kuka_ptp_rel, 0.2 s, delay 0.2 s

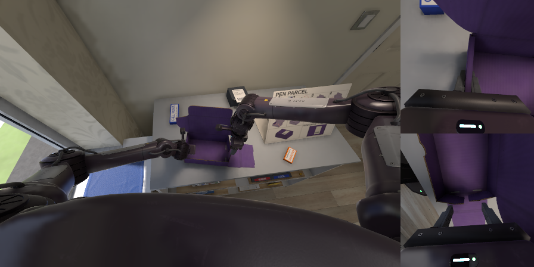R joints 83 29 -115 91 -61 -6 63, 458 -133 880, 0 0 -100, 100 -2 0, 68. L joints 35 37 -80 94 -21 -56 99, 468 107 800, 49 0 -87, -1 -100 0, 10. Torso joints 840. Base. Camera 120 7 1536, 52 4 -85, 8 -100 0

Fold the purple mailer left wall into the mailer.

R: PTP_REL {A1 -0.82, A2 4.26, A3 0.56, A4 1.08, A5 0.29, A6 -0.89, A7 10.40}
R: GRIP(1.5)
L: PTP_REL {A1 0.03, A2 -0.11, A3 -0.29, A4 -0.29, A5 0.41, A6 0.17, A7 -0.15}
L: GRIP(0.0)
SET_torso({t1 2.1})
